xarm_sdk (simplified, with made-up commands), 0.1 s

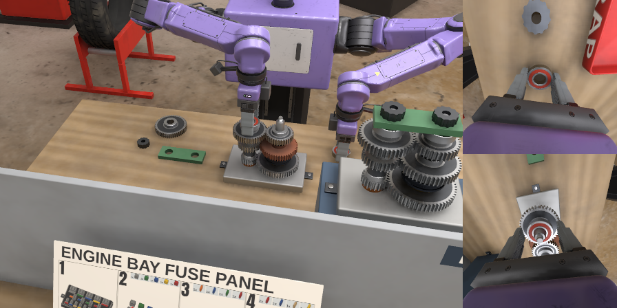R 477 -33 964, 0 -1 -100, -100 2 0, 66. L 375 213 814, 0 0 -100, 100 -3 0, 48. Base. Camera 1388 95 1662, -74 -14 -66, -18 98 -1
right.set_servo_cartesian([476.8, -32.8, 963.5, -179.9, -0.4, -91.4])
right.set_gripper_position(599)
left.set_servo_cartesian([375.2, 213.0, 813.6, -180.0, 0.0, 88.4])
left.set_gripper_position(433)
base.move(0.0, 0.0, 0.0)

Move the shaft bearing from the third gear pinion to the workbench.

right.set_servo_cartesian([476.9, -32.7, 963.4, -179.9, -0.3, -91.4])
right.set_gripper_position(237)
left.set_servo_cartesian([374.3, 213.2, 813.5, -179.9, 0.0, 88.4])
left.set_gripper_position(595)
